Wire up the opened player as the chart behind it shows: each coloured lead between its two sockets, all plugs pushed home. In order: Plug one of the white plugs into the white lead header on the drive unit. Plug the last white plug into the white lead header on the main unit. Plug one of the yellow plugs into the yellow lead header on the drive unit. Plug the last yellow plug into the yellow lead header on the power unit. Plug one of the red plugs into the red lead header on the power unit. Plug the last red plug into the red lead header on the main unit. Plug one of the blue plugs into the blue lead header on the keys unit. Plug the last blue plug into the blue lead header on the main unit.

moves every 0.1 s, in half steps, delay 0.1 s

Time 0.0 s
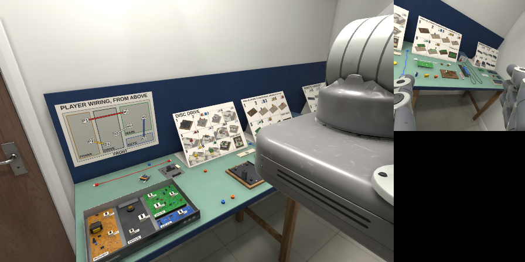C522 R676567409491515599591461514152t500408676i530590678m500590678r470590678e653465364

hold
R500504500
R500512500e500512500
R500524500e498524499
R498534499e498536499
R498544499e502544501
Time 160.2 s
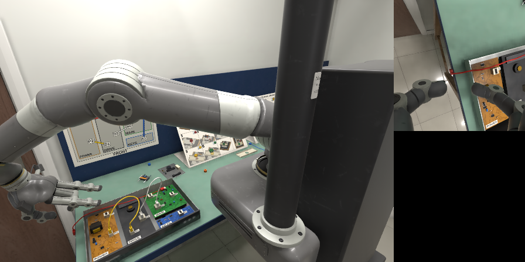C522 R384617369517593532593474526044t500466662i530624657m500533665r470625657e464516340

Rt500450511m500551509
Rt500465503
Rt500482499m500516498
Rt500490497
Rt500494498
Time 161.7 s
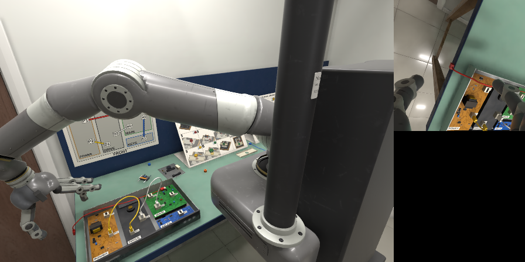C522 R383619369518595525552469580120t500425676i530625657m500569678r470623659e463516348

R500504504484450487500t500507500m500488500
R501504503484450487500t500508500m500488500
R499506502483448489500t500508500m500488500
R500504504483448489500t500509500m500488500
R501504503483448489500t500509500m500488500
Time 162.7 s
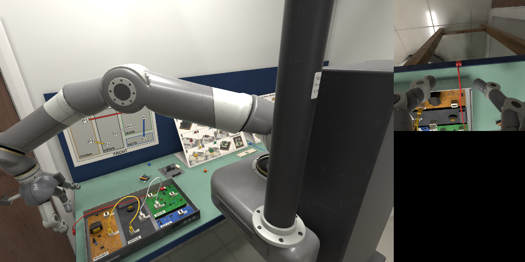C522 R383622371519597513455497589062t500448676i530625657m500533678r470622659e461517360

R500534500496490500500t500512500m500495500
R502524501499498502500t500512500m500494500
Rt500513500
R500500500t500513500
R500500500t500513500
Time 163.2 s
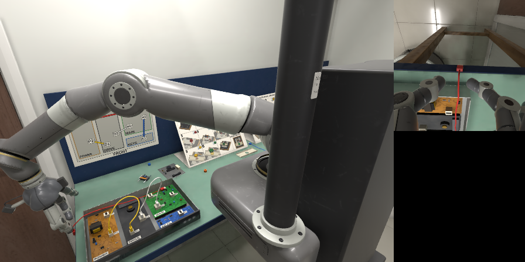C522 R383627371519597512448500585034t500465676i530625657m500522678r470622659e461520362

Rt500503499i500499501m500495499r500502498
Rt500504500i500500499m500500499
Rt500503500m500501500r500504497
Rt500504500i500501499
Rr500502498
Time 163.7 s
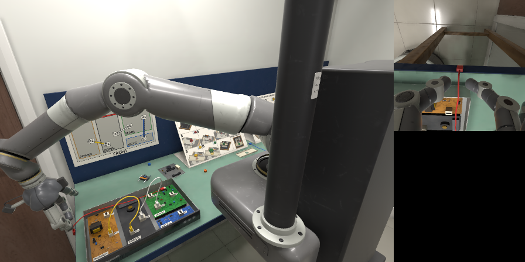C522 R383627371519598512448500585024t500474676i530624657m500521678r470623658e461520362

Rr500501499
hold
hold
R503512499503496504500t500502499i500499501m500497499r500499501
R504524500504494509500t500506498i500495504m500492497r500496504
R504526500504494509500t500503499i500500501m500497499r500499500
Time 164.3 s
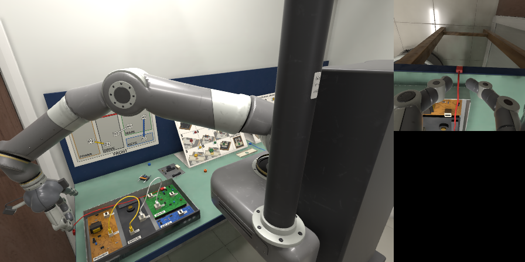C522 R383629371517598513446498584020t500477676i530624657m500520678r470624657e461519362

R502522501504496506500t500506498i500496503m500492497r500497503
R502520501t500498501i500503498m500503502r500502498
R502518501t500502500i500500501m500497500r500499500
R502510501t500498501i500503498m500505502r500501498
Rr500503497
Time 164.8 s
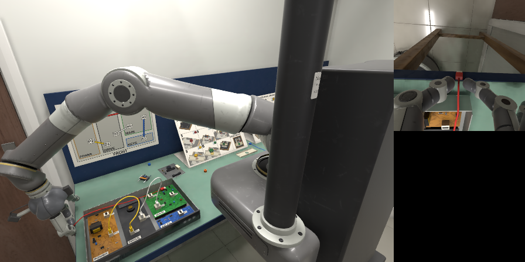C522 R384635371513598516444494583012t500480675i530623658m500516677r470620661e461518361

Rt500502501m500498501r500506495
Rm500497501
Rt500503501m500496500
Rt500504500m500495500
Rt500504500m500495500
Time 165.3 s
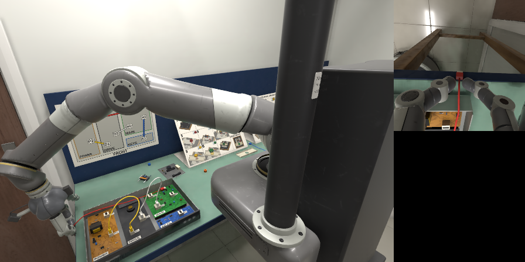C522 R384634371513598515444494583009t500482676i530624658m500515678r470624658e461518361

Rt500505500m500495500
Rt500504500m500495500
Rt500504500m500495500
Rt500505500m500494500
R501504503m500494500
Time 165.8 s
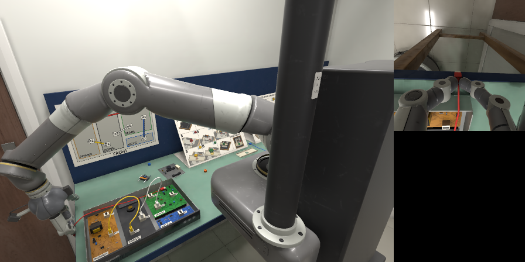C522 R384634371513598515444494583000t500485676i530624658m500509679r470624657e461518361

R501494503t500505498i500501499m500492497
R501474503t500514494i500498502m500480490r500497503
R500456500t500522489i500494505m500469482r500493506
R501450498t500524488i500491507m500466480r500491508
R501462498i500491507r500492506
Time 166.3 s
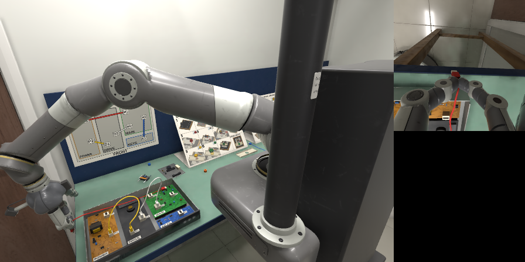C522 R384628371513598516444494583000t500488676i530618662m500505678r470620661e462515361

Ri500494504r500491506
Ri500498502r500494504
R500500500r500498501
Ri500501499
Ri500499500
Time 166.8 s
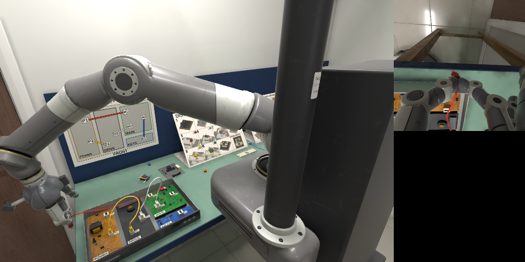C522 R384624371513598516444494583000t500488676i530608670m500505678r470604673e463512361

Ri500497502
R504500504495500506500i500495503e510478521
R512500508490500515500i500495503e524450537
R517500511485500521500i500497501e532438543
R520500510482500522500i500498501
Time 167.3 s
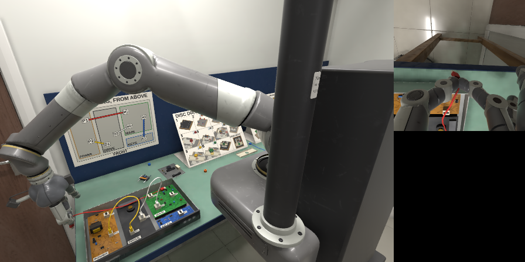C522 R385625372506599511445494583000t500488676i530603673m500505678r470602674e465507364

R519500512482500522500i500497501
R519500512483500525500i500496502
R520500510483500525500
R520500510482500522500i500496501
R517500511483500521500i500497501
